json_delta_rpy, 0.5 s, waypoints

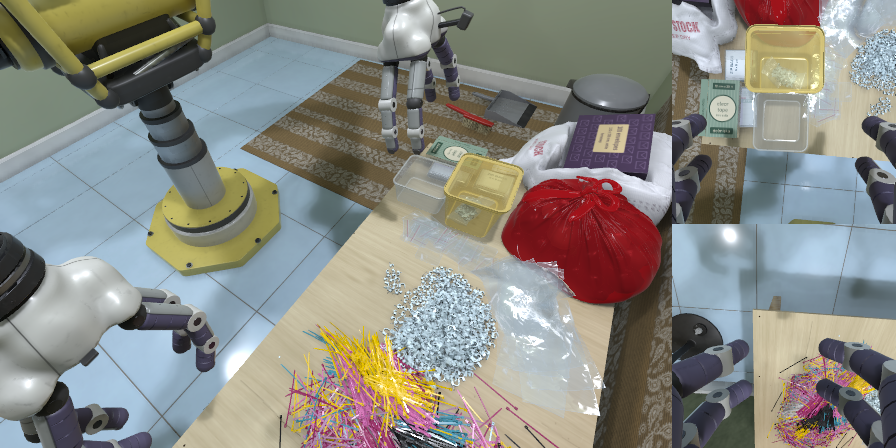R 786 -451 606, 17 2 -98, -14 99 0, 88, tips 30 -57 234, 29 57 235, -29 57 235, -29 -57 235. L 792 263 648, 29 4 -96, 13 -99 0, 200, tips 30 113 234, 29 -113 235, -29 -112 234, -29 113 235. Camera 1078 -365 1080, -45 46 -77, 78 63 -7

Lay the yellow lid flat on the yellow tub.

{"done": true}
